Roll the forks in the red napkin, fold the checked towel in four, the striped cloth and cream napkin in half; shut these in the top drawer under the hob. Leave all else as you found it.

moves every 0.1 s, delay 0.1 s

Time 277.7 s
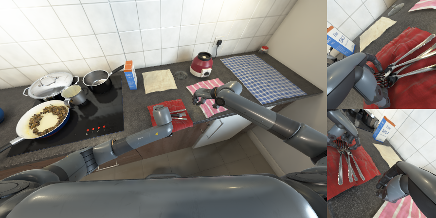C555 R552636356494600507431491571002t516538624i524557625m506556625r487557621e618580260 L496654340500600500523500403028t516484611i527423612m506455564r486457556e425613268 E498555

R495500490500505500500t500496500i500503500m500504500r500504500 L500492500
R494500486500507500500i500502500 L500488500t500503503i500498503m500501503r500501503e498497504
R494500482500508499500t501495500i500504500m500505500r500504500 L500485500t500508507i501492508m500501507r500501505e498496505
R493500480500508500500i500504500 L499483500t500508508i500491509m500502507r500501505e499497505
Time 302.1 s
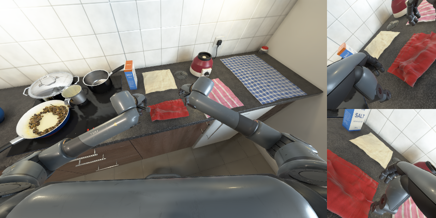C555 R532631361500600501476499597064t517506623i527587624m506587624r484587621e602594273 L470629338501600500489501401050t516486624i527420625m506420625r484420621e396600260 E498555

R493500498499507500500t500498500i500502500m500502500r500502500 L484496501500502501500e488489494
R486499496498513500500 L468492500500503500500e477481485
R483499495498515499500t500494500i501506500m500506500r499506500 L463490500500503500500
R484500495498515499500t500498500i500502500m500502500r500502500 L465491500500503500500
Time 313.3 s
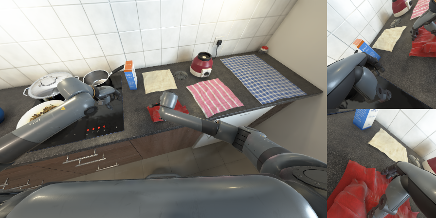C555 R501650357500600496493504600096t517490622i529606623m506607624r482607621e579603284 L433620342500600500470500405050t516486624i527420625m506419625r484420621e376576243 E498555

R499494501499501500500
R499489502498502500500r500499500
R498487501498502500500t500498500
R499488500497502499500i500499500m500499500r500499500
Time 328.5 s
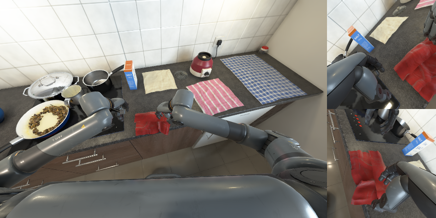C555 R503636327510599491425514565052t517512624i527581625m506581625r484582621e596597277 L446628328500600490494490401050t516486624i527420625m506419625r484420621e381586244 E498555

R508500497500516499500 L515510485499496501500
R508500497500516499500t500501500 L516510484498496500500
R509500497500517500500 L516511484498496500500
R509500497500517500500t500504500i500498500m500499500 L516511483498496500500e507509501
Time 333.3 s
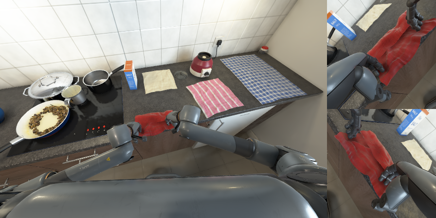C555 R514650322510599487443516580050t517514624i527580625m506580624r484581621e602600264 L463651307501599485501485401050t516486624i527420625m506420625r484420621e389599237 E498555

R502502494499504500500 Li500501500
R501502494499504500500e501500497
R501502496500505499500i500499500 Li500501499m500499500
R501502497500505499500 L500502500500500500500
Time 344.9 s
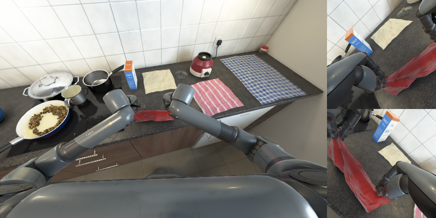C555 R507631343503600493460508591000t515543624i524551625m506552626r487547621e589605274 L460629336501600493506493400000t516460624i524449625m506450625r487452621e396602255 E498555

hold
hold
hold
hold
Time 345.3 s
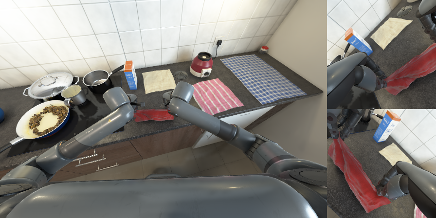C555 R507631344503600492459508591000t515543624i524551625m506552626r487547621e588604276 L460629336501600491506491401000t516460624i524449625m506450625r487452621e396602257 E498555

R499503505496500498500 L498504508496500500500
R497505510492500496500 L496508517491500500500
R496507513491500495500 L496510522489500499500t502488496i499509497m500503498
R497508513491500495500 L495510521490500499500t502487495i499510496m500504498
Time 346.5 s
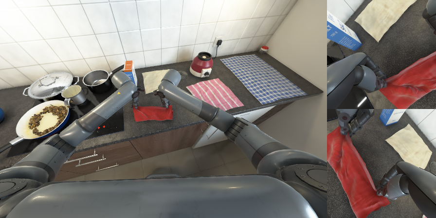C555 R504641354516592463463540584000t515543624i524551625m506552626r487547621e573599291 L456643353503591460505460409000t515460624i524449625m506450625r487452621e406600274 E498555

R500509503499500499500 L499512501
R500508501 L499510500500500501500
R500507500 L499508498
R501505500 L500506497500500500500
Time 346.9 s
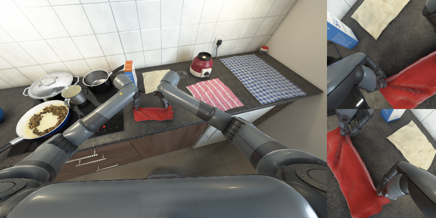C555 R504645355517591462464542583000t515543624i524551625m506552626r487547621e570599292 L456648354502591458505458409000t515459624i524449625m506450625r487452621e408600275 E498555

R501503500 L500504497
hold
hold
hold
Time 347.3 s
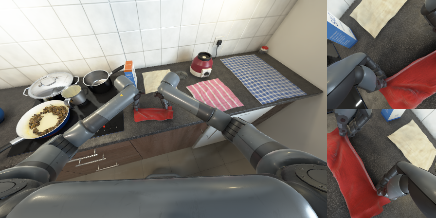C555 R504646355517591462464542583000t515543624i524551625m506552626r487547621e570599292 L456649353503591458505458410000t515459624i524449625m506450625r487452621e408601275 E498555

hold
hold
hold
hold
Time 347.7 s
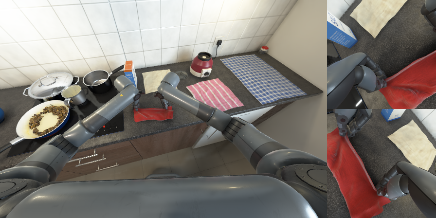C555 R504646355517591462464542583000t515543624i524551625m506552626r487547621e571599292 L456649353503591458505458409000t515459624i524449625m506450625r487452621e408601275 E498555

hold
hold
hold
hold
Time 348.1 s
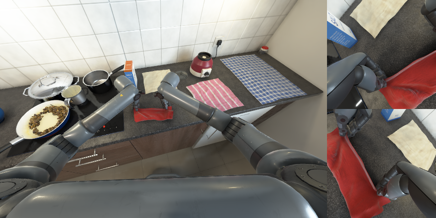C555 R504646355517591462464542583000t515543624i524551625m506552626r487547621e571599292 L456649353503591458505458409000t515459624i524449625m506450625r487452621e408601274 E498555

hold
hold
hold
hold
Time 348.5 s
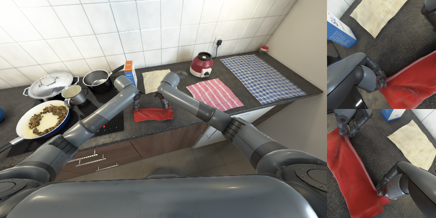C555 R504646355517591462464542583000t515543624i524551625m506552626r487547621e571599292 L456649353503591458505458409000t515459624i524449625m506450625r487452621e408601274 E498555

hold
hold
hold
hold
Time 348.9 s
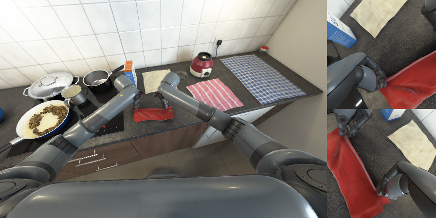C555 R504646355517591462464542583000t515543624i524551625m506552626r487547621e571599292 L456649353503591458505458409000t515459624i524449625m506450625r487452621e408601274 E498555

hold
hold
hold
hold
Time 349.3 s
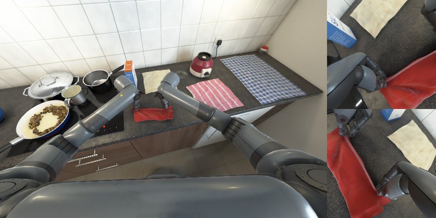C555 R504646355517591462464542583000t515543624i524551625m506552626r487547621e571599292 L456649353503591458505458409000t515459624i524449625m506450625r487452621e408601274 E498555

hold
hold
hold
hold
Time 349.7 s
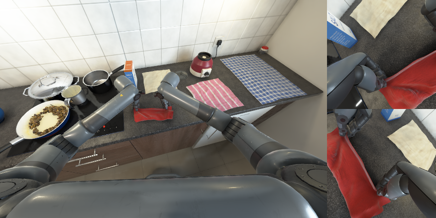C555 R504646355517591462464542583000t515543624i524551625m506552626r487547621e571599292 L456649353503591458505458409000t515459624i524449625m506450625r487452621e408601274 E498555

hold
hold
hold
hold
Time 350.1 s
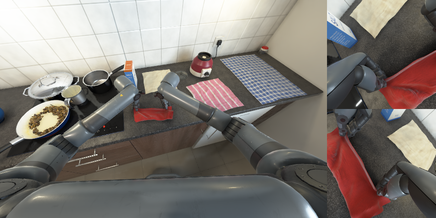C555 R504646355517591462464542583000t515543624i524551625m506552626r487547621e571599292 L456649353503591458505458409000t515459624i524449625m506450625r487452621e408601274 E498555

hold
hold
hold
hold
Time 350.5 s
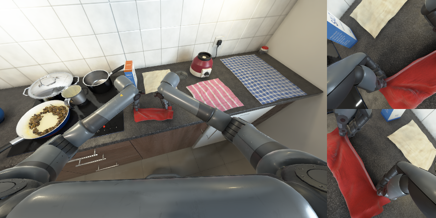C555 R504646355517591462464542583000t515543624i524551625m506552626r487547621e571599292 L456649353503591458505458409000t515459624i524449625m506450625r487452621e408601274 E498555

hold
hold
hold
hold
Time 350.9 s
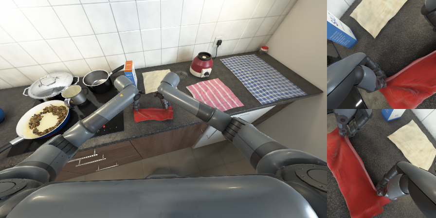C555 R504646355517591462464542583000t515543624i524551625m506552626r487547621e571599292 L456649353503591458505458409000t515459624i524449625m506450625r487452621e408601274 E498555

R500502502
R499503504 L499501500
R498504505 L499502500
R499504506 L499502500
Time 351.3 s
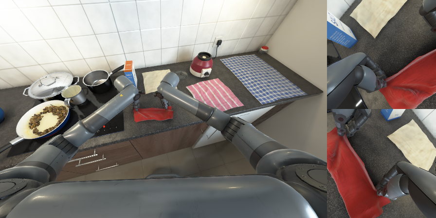C555 R504647356517591462464542583000t515543624i524551625m506552626r487547621e570599292 L456650353503591458505458409000t515459624i524449625m506450625r487452621e407601274 E498555

R499504506 L500502500t503485495i499511496m500504498
R499503505 L500502500t502490497i499508497m500503498
R500502503
R500501501
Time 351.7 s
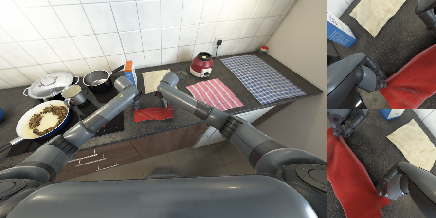C555 R503648359517591462464542583000t515543624i524551625m506552626r487547621e568598293 L456651353503591458505458409000t515460624i524449625m506450625r487452621e408601274 E498555

hold
hold
R500501498 L501500498501500500500
R501502497501500501500 L501500496502500500500
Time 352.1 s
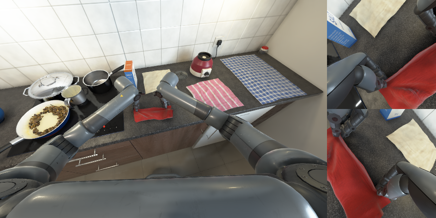C555 R503649359517591462464542583000t515543624i524551625m506552626r487547621e568598293 L456651353503591458505458409000t515460624i524450625m506450625r487452621e408601274 E498555

R501502497502500501500 L501500494502500500500
R501501497503500501500 L502500494502500500500
R501501497 L502500494502500500500
R501502497502500501500 L502500495502500500500
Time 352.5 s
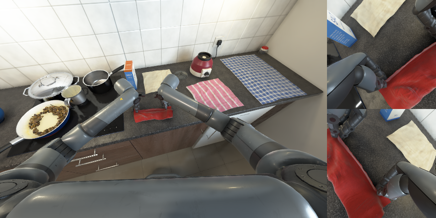C555 R504649358516592465463539585000t515543624i524551625m506552626r487547621e570600291 L457651351503592461505461408000t515460624i524450625m506450625r487452621e406602271 E498555

L501500497
hold
hold
hold
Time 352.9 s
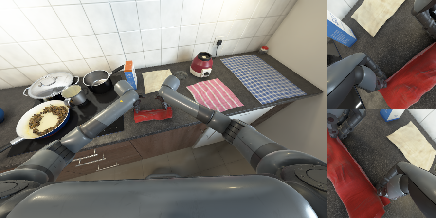C555 R504650357515593466463537585000t515543624i524551625m506552626r487547621e571600290 L457651350503593462505462408000t515460624i524450625m506450625r487452621e406602270 E498555

hold
R500500500502500501500 L500500500503500501500
R500499501505500502500t503515494i499489496m500493496r500502500 L500500500506500501500t502491497i500505498m500502499r500499500
R500499502506500502500t502502498i500500499m500501498r499508500 L500499500506500500500t502499499i500497500m500496500r499493500
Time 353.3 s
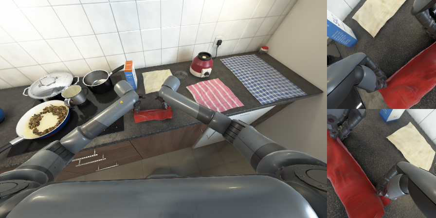C555 R504650357514594468462535586000t515543624i524551625m506552626r487547621e571601290 L457651350502594465505465407000t515461624i524450625m506450625r487452621e406603270 E498555

R499500502505500503500t501499499m500500498r500505500 L500499500506500500500t501498499i500498500m500498500r500495500
R499500502505500503500t502494500i501510501m500506499r499508500 L500500501506500500500t502504500i501491500m500492500r499492500e494499494
R499500502506500503500t502499500i501505500m500502500r500501500 L500500501506500500500t502499500i501493500m500498500r500498500
R500500502506500502500t503495500i501512498m500506500r499506500 L500500501506500500500t502504499i501486499m500494500r499494500
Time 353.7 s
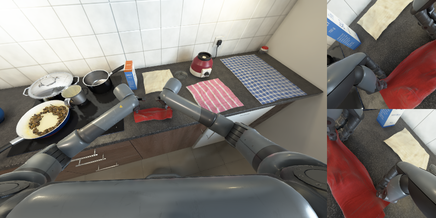C555 R503650359510597476461526588000t516538624i524553626m506555625r487555621e573602288 L457651351502597474505474404001t516463624i524447625m506444625r487445621e404603267 E498555

R500500501506500502500t501499500i501506500m500501500r500501500 L500500501506500501500t500501500i500497500m500499500r500498500
R499499501506500503500t500494500i501507500m500506500r499507500 L500500501506500501500t500506500i500495500m500494500r499493500
R499500502505500503500t499497500i500501500m500503500r500503500 L500500501506500500500t500503500i500501500m500497500r500497500
R500500503505500502500t499492500i500505499m500508500r499508500 L500500501506500500500t500508500i501494500m500492500r499492500
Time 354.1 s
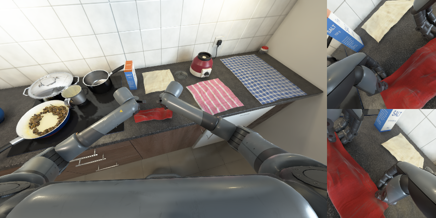C555 R503650360507599485460516590010t517534624i525561625m506559625r486559621e576604285 L457651352501599483506483402010t517466624i525439625m506440625r486440621e402603264 E498555

R500499502505500502500t500498500i500501500m500501500r500502500e506500497 L500499501506500500500t500502500i500499500m500498500r500498500
R499497502504500502500t500494500i501506500m500506500r499506500 L500497502505500500500t500506500i501494500m500494500r499494500
R499494503t500498500i500502500m500502500r500502500 L500494502t500502500i500499500m500499500r500499500
R499489503502500501500t500493500i501507500m500507500r499507500 L499490503501500500500t500507500i501493500m500493500r499493500
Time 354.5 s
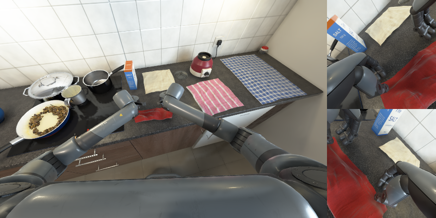C555 R502649361504600491460510591020t517529624i525565625m506565625r486565621e578604283 L457650353501600491506491401020t517472624i525435625m506434625r486434621e401604262 E498555

R498485503t500499500i500501500m500501500r500501500 L499486504502500501500t500502500i500499500m500499500r500499500
R499484502501500500500t500494500i501506500m500506500r499506500 L500484502t500506500i501494500m500494500r499494500
R500484501501500500500t500498500i500501500m500502500r500501500 L500483501501500500500t500501500i500499500m500499500r500499500
R503484500502500501500t500493500i501507500m500507500r499507500 L498484499502501500500t500507500i501493500m500493500r499493500
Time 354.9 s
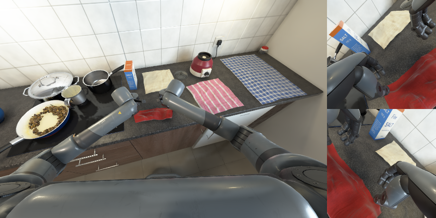C555 R502643362503600493460507591030t517524624i526570625m506570625r485570621e578603284 L456644354500600493506493400030t517477624i526430625m506430625r485430621e401603262 E498555

R508486498502500501500t500498500i500501500m500501500r500501500 L496485495502502500500t500501500i500499500m500499500r500499500
R514486496502500501500t500494500i501506500m500506500r499506500 L492485491502502500500t500506500i501494500m500494500r499494500
R520486495502500501500t500499500i500501500m500501500r500501500 L488485487502502500500t500501500i500499500m500499500r500499500
R526486493502500501500t500493500i501506500m500507500r499507500 L485485483502502500500t500507500i501494500m500494500r499494500
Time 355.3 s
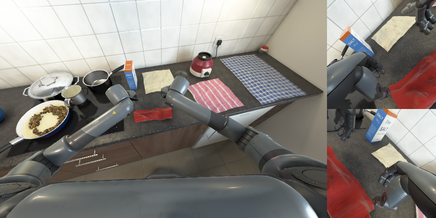C555 R508635361502600497460503591040t517519624i526575625m506575625r485575621e584602282 L453636350500600496503496400040t517481624i526425625m506424625r485424621e396601259 E498555

R531486492502500501500t500498500i500501500m500501500r500501500 L483484481502502500500t500502500i500499500m500499500r500499500
R534486491502500501500t500493500i501506500m500506500r499506500 L481484478502502500500t500506500i501494500m500494500r499494500
R534487491 L481486478502502500500t500505500e479484474
R522492494501500500500m500504500 L488491486501502500500e486488484
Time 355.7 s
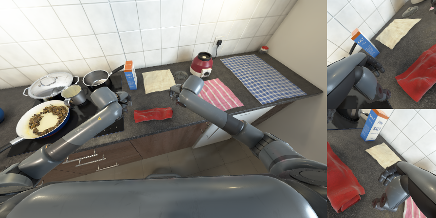C555 R520630358500600500460500592049t517514624i527579625m506580625r484580621e593601276 L446630343500600499500499400048t517486624i527421625m506420625r484420621e390598251 E498555

R507498498500500500500i500502500 Li500498500r500498500
hold
Lm500499500
hold
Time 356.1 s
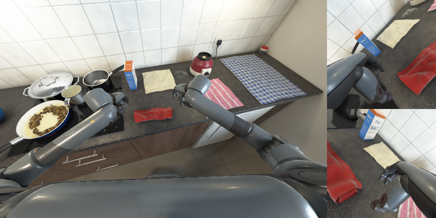C555 R523629357500600500460500591055t516511624i527582625m506582625r484582621e597599273 L444629341500600500499500400054t517489624i527418625m506418625r484417621e387594246 E498555

hold
hold
R501500499
hold
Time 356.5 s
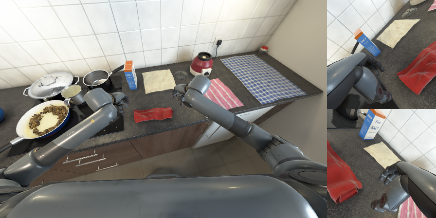C555 R523629357500600500460500591055t516511624i527582625m506582625r484582621e597599273 L444629341500600500499500400055t517489624i527418625m506417625r484417621e387595247 E498555

hold
hold
hold
R509500490506504501500t500498500i500502500m500502500r500502500 L508500496506501500500t500502500i500498500m500498500r500498500
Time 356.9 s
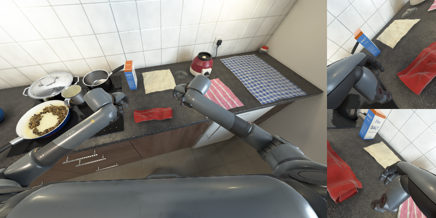C555 R524629357500600500460500591055t516511624i527582625m506582625r484582621e597599273 L444629341500600500499500400055t517489624i527418625m506417625r484417621e387595247 E498555

R518501481511508502500t500497500m500503500r500503500 L517501492512503499500t500503500i500497500m500497500r500497500
R522500476513509503500i500503500m500503500r500504500 L521501488514504499500
R523499476514510503500t500498500m500503500 L521500487513504499500t500503500i500498500m500498500r500498500
R522501478514510503500t500497500i500503500m500503500r500503500 L520501489513503499500t500503500i500497500m500498500r500497500
